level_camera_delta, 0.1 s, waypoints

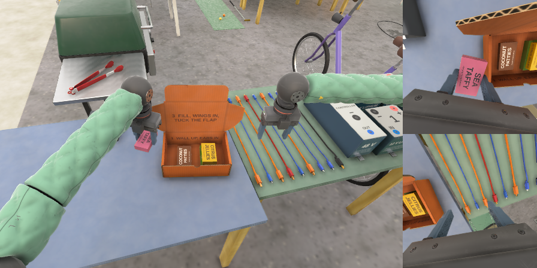R 281 604 540, 0 100 0, 100 0 5, 80. L -164 626 524, -1 100 0, 96 1 -27, 49. Base. Camera 759, 4 75 66, 100 -5 0

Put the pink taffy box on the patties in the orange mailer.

R500500500500500500500 L534501503500490499498 B500500501
